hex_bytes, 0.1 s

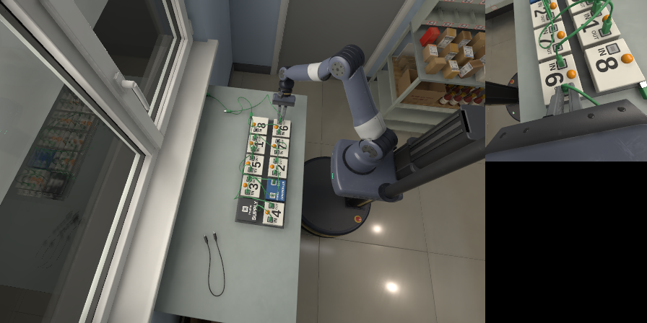R 194 1088 693, -9 78 -62, -99 0 14, 12. Base. Camera 1935, -1 93 38, 100 1 0

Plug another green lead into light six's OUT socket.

7FC7FF806800800800FFF800800800
